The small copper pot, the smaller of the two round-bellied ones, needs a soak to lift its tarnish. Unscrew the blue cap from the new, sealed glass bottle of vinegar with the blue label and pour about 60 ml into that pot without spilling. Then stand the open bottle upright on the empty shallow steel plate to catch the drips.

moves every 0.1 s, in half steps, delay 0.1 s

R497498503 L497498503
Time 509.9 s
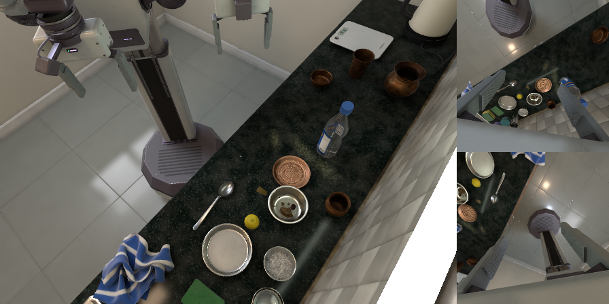C560 R427601348500600500400500491104e373532378 L501609385500600500600500508104e508527447

L496498501
R497500503 L497500499498504501500
L500506496498510501500
L501510491497516503500e505504496
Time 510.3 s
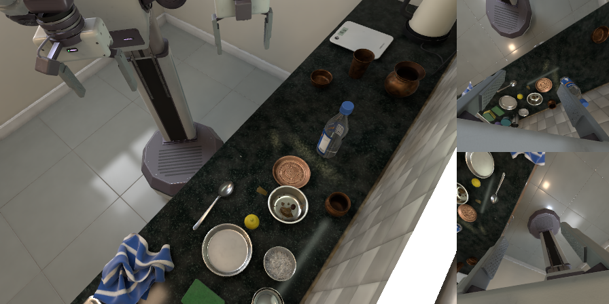C560 R427601349500600500400500491104e373532378 L501609384499600500600501505104e508528447

L503516486495522504500e505504496
L503520481491530506500e507506497
L504524479490536506500e512510497
L505526474486542508500e514512497
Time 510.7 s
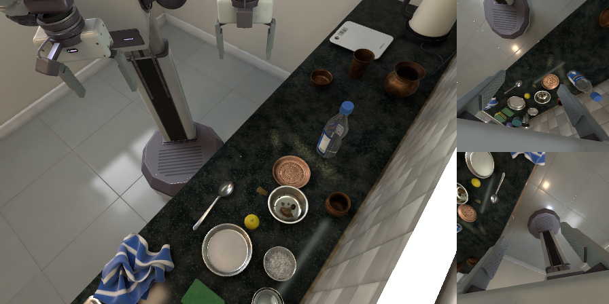C560 R427601349500600500400500491104e373532378 L502613380495600496599504486104e509529447

L505530470484546509500e516514496
L508534467480552508500e517514495
L509538464476556505500e518516497
L510538461471558503500e521518498
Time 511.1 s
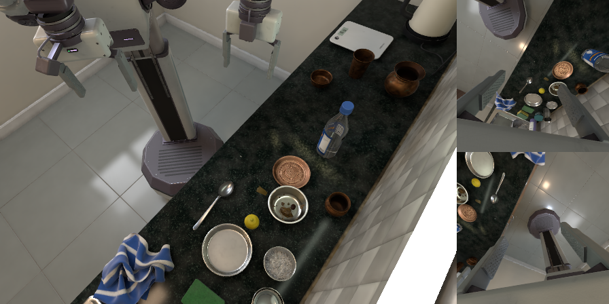C560 R427601349500600500400500491104e373532378 L503619375487599488591507458104e512531446

L512538461467560503500e521520498
L514538460463562500500e521522498
L518538458459564495500e523524497
L520538459456562492500e523526499
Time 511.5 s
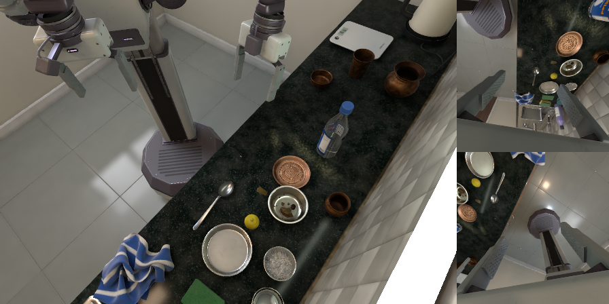C560 R427601349500600500400500491104e373532378 L507628365477593472562492422104e516535446

L526534462452560487500e523526499
L529532465448558482500e524528501
L534528467447556476500e524528501
L541526473445552470500e524530501
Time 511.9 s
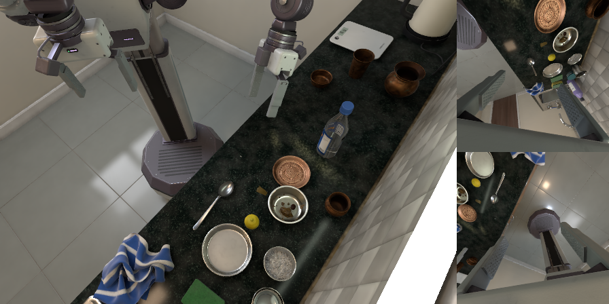C560 R427601349500600500400500491104e373532378 L513635358471583453525459412104e520540446

L545522478445548464500e522530502
L550518484444542458500e523528504
L555514491446538453500e521530504
L558510500449532447500e521530504
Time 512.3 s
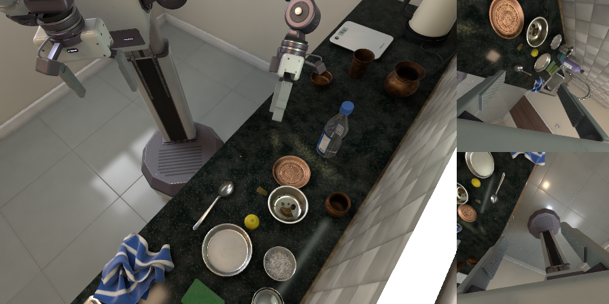C560 R427601348500600500400500491104e373532378 L522639354474569433486428432104e524545447

L563508507453528443500e519530503
L564502515457522442500e519528503
L565500521463518440500e517528504
L565496528466514436500e517528506
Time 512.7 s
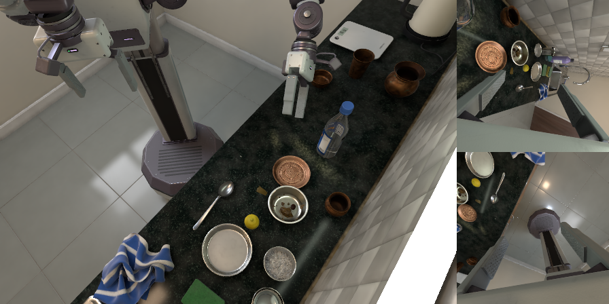C560 R427601349500600500400500491104e373532378 L535640356486555418448425459104e527549448

L563496533470510437500e517528504
L561492538475508437500e515528505
L557492540478504440500e513526506
L554488543483502442500e511522506
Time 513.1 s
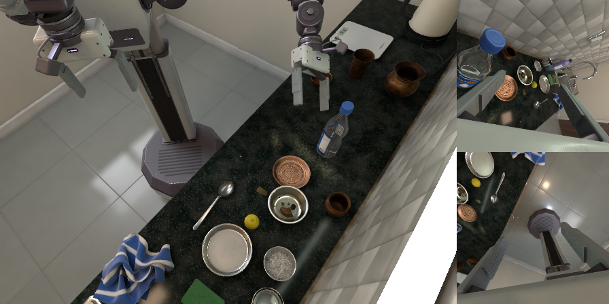C560 R427601349500600500400500491104e373532378 L548639362501542409419447475104e529554450

L550488544487500447500e510522504
L543488543491498450500e510520504
L538488541492498454500e510520503
L532486537494498459500e508516503
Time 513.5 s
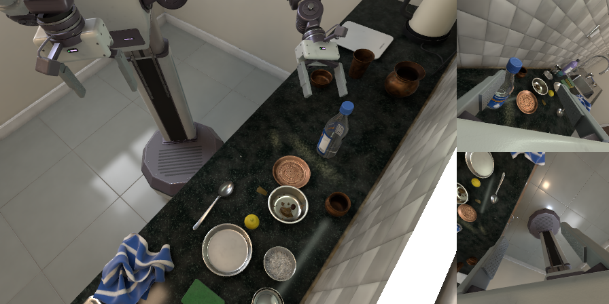C560 R427601349500600500400500491104e373532378 L557637370514533407406476477104e531557451

L527488534497496465500e508516503
L523490530497496471500e507514501
L517492526499496477500
L512494519500498483500
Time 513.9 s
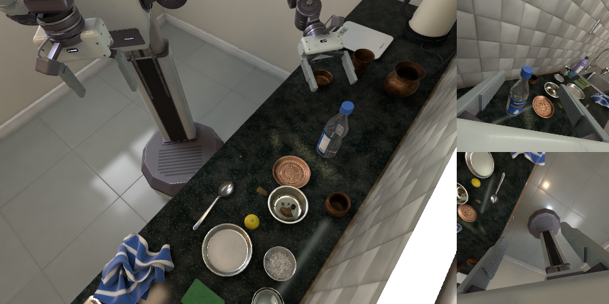C560 R427601349500600500400500491104e373532378 L562636375522528406403494476104e532558451

L505494513
L500494506499500496500
L499496503499500498500
hold
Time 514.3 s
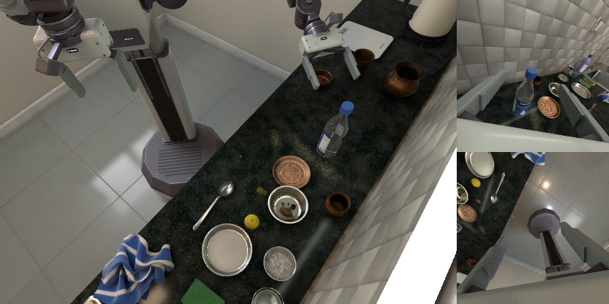C560 R427601349500600500400500491104e373532378 L563635377524526406403500475104e532559452

hold
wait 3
L495496504
L493496505
hold
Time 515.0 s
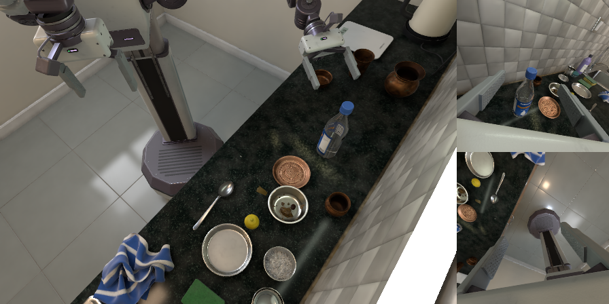C560 R427601349500600500400500491104e373532378 L563635378524526406403500475104e532559452

hold
hold
L499522503e510526513
L499550503e519552520
L497578503
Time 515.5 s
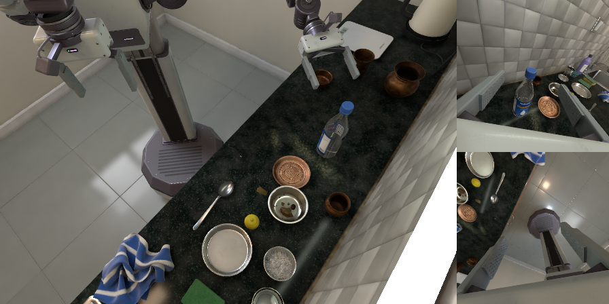C560 R427601348500600500400500491104e373532378 L563637378524526406403500475104e533563454

L498590501
L496598501
L496592501
L496574501
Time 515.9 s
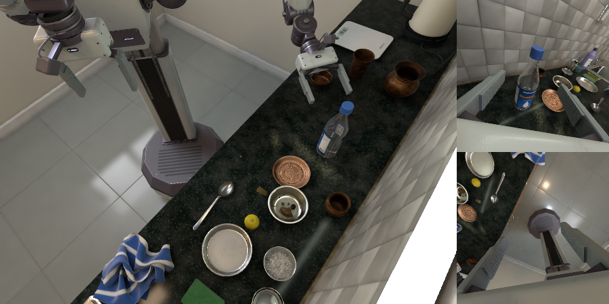C560 R427601349500600500400500491104e373532378 L563655378524526406403500475104e538580453

L497554503
L497528503
hold
hold
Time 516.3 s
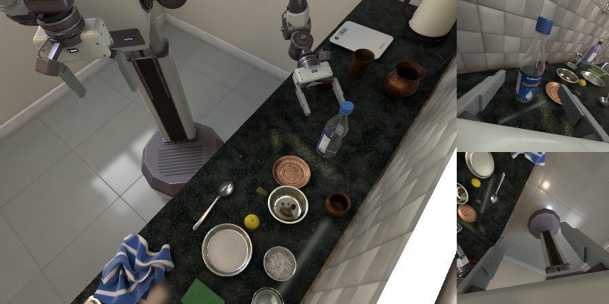C560 R427601349500600500400500491104e373532378 L563665378524526406403500475104e540588453

hold
R497498503500500500460 L507510469500500500490
R497498503500500500460 L516526438
R498500501500500500460 L523536418
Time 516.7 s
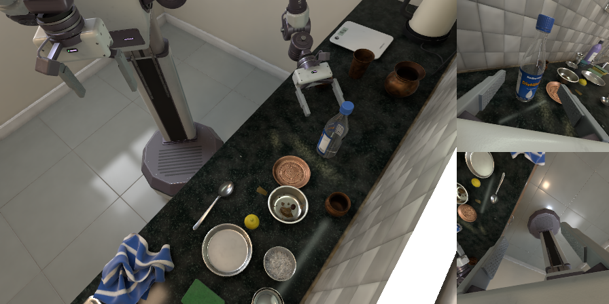C560 R427601349500600500400500491100e373532378 L564666374524526406403500475100e540591452

R498500501500500500460 L523538418
R497500503500500500464 L521534425
R495498504 L518528437
L513520452
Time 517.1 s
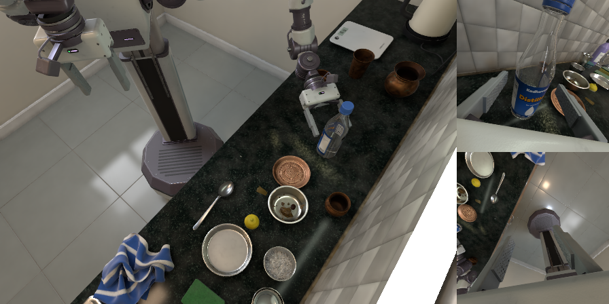C560 R427601348500600500400500491066e373532378 L568674358524526406403500476094e540601449

L508514467
L503506481
hold
hold
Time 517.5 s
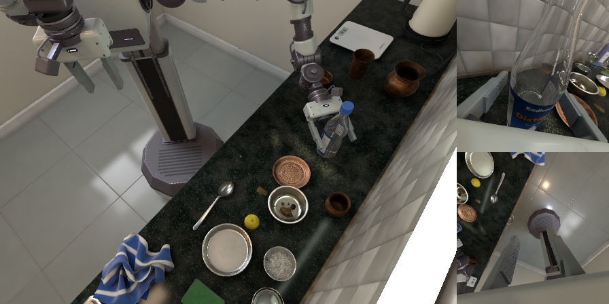C560 R427601348500600500400500492052e373532378 L570677352524526406403500475094e540604447

hold
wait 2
R495500504
R494500507
hold
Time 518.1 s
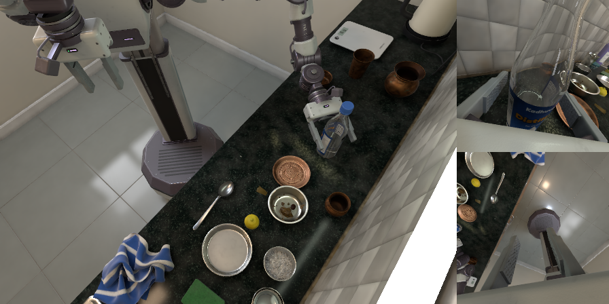C560 R427601349500600500400500491052e373532378 L570677352524526406403500475094e540604447

R495498504
hold
hold
L496498501500500500460
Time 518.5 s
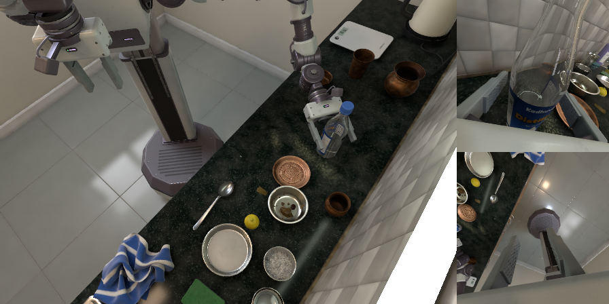C560 R427601349500600500400500491052e372532378 L570676352524526406403500475094e540604447

L496496501500500500460
L496496501500500500460
L499496503500500500460
L499498503500500500460
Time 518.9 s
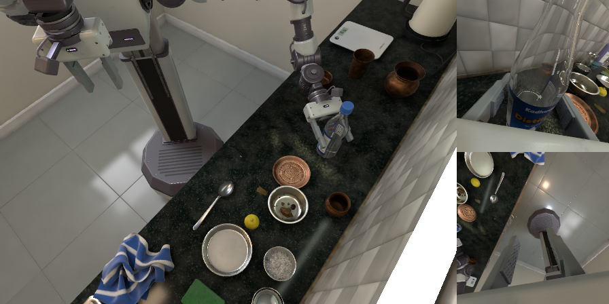C560 R427601349500600500400500491052e372532378 L570676352524526406403500475067e540604447

L499498503500500500460
L496498501500500500490
L496498501499500498490
L496498501499500498490
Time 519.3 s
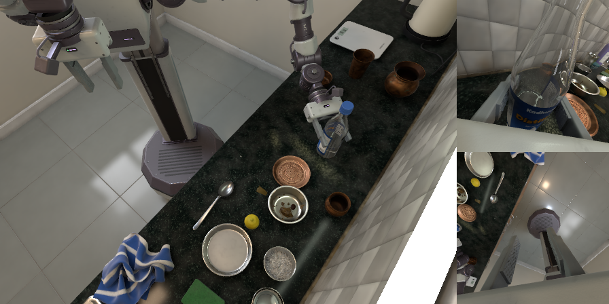C560 R427601349500600500400500491052e372532378 L570676352524526406403500475065e540604447

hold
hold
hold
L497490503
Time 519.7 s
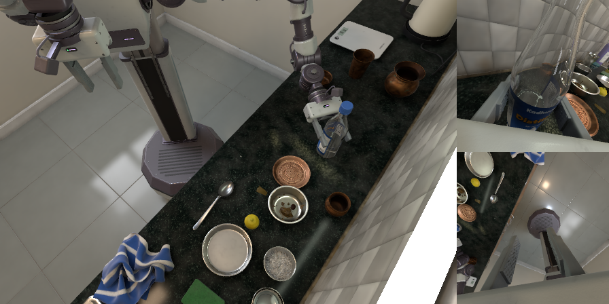C560 R427601349500600500400500491052e372532378 L570676352524526406403500475064e540604447

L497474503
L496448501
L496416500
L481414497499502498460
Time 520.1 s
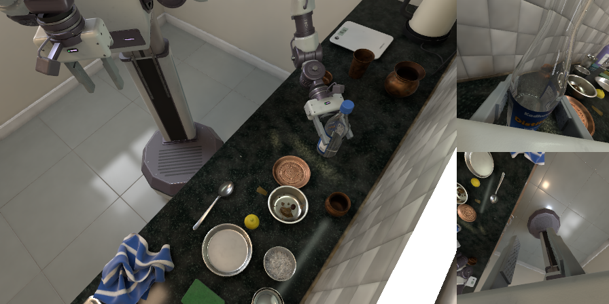C560 R427601349500600500400500491052e372532378 L570668352524526406403500475066e540597449

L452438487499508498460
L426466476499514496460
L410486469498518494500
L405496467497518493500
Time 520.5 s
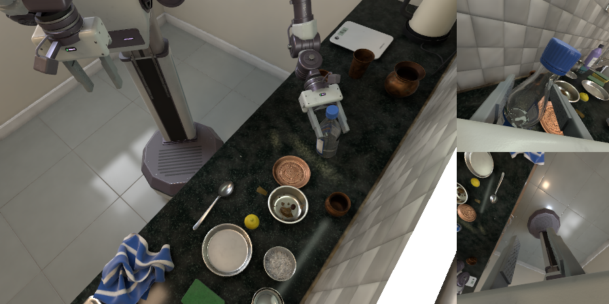C560 R427601349500600500400500492052e372532378 L558660348518524405402503482066e540591451

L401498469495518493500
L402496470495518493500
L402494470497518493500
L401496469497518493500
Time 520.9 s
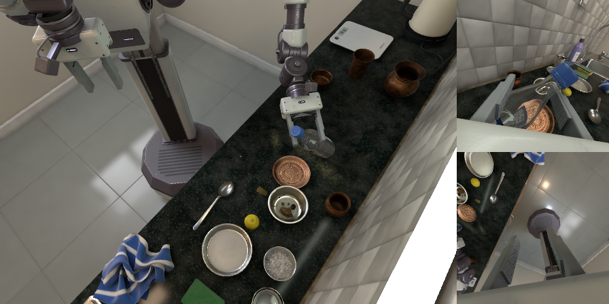C560 R427601349500600500400500491052e372532378 L540660342508522403401507493062e540595449

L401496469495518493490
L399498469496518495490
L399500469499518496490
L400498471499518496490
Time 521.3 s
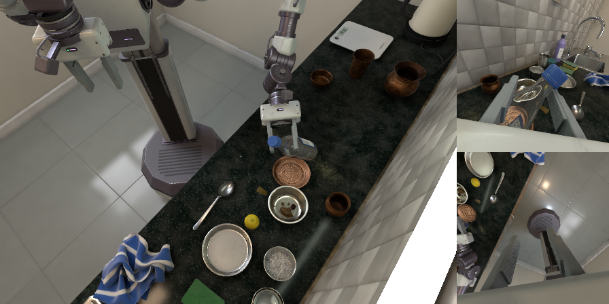C560 R427601349500600500400500491052e372532378 L522659336498519402401513505049e540602446

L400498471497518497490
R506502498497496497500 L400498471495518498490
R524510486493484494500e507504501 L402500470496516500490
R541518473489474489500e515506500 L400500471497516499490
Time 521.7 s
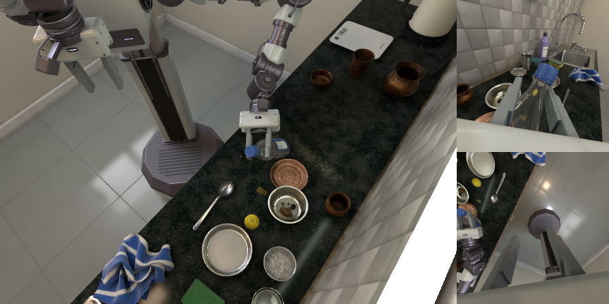C560 R429602348501600498401501488052e373532378 L503659330488518402403519516037e539610442

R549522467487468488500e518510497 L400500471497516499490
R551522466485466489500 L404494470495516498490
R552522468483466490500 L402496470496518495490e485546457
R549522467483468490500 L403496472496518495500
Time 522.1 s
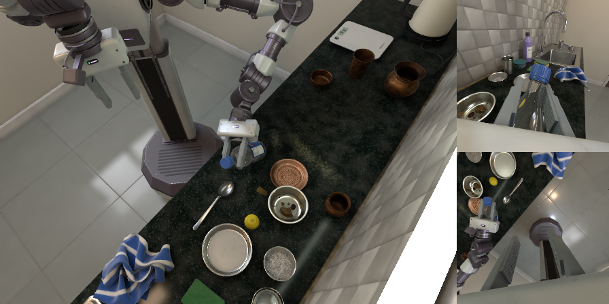C560 R439607341509599491406505466052e376534377 L484660324477516404406522526032e537620436

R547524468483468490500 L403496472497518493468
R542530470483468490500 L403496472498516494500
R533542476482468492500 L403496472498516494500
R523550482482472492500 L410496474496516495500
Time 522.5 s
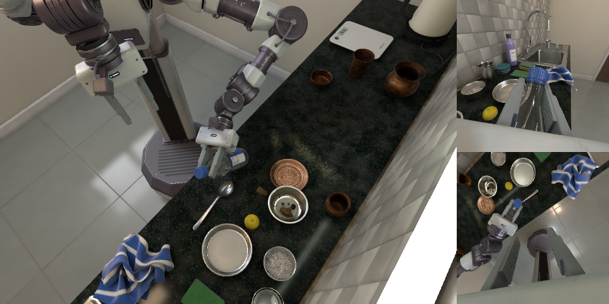C560 R448613335517597483416505447052e377538373 L466659318467516407411527536030e533629427

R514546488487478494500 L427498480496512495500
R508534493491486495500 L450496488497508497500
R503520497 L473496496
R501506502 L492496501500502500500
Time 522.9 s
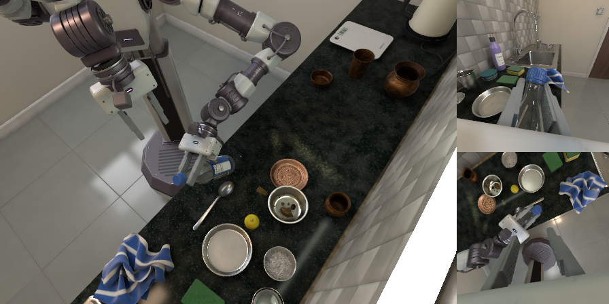C560 R450621332522595479422504437052e376542369 L455659315462515409414530541030e529634421

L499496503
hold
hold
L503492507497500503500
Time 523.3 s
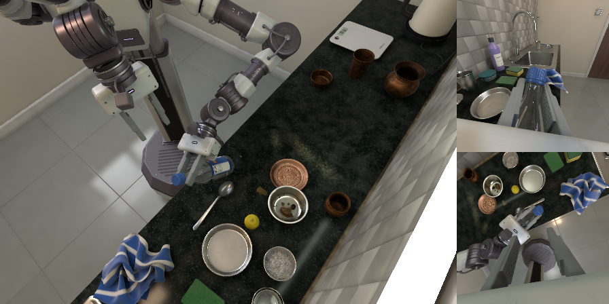C560 R450620332522595478422504437052e376542369 L455659315461516409414529542030e529633421

L510484515490500508500
L519472527484500515500
L527466534480500519500
L534464540477500522500
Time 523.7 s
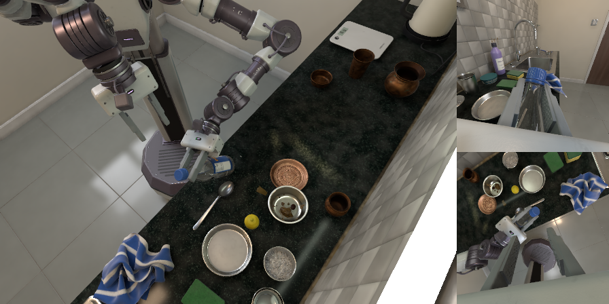C560 R450620332522595478422504437052e376542369 L458656318460506408412526540030e530633424

L536466542476500525500
L538470545476500525500
L539474544475498523500
L540478546477498522500
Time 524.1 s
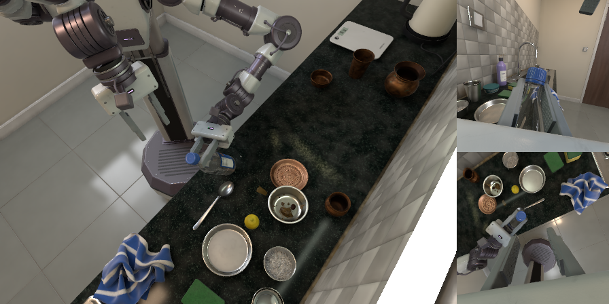C560 R450620332522595478422504437052e376542369 L467649327461481410408517536029e531634433

L540482546477498524500
L541486548477500524500
L541490548475500523500e488526513
L540496546477500522500
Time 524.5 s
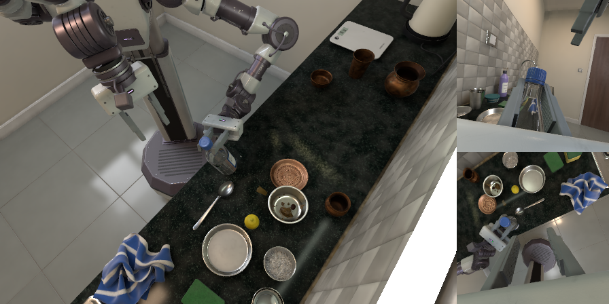C560 R450620332522595478422504437052e376542369 L475645335466461415406508534029e530638437

L534500542480500519500
L527504534485500517500
L519508525489500511500
L510508513496500506500
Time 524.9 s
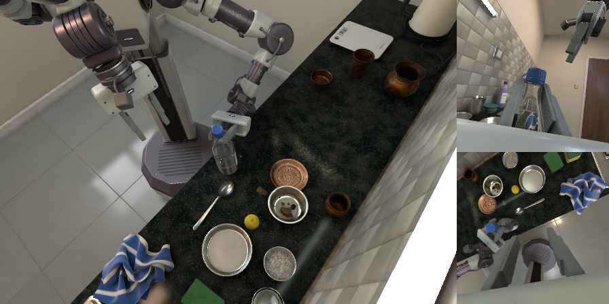C560 R450620332522595478422504437052e376542369 L481644341471448420406502533029e527642439

hold
hold
L496510501
hold
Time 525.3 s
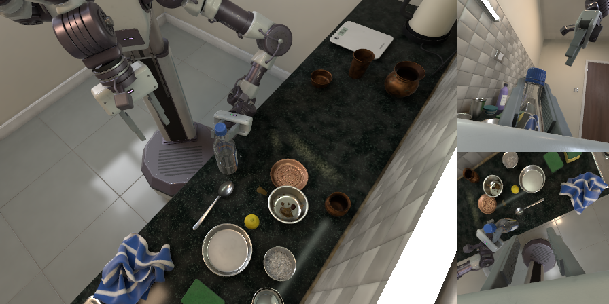C560 R450620332522595478422504437052e376542369 L482644343472445421406500533029e526644439

L496508501502500499540
L497504499503500501540
L497504499504500500540
L496504500509500496540
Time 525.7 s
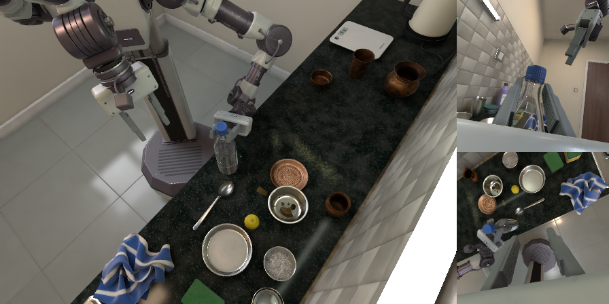C560 R450621332522595478422504437052e376542369 L482644342472446420406499533045e526644439

L494516500517500493540
L496528500524500490540
L497536497530500490536
L497540497534500488500
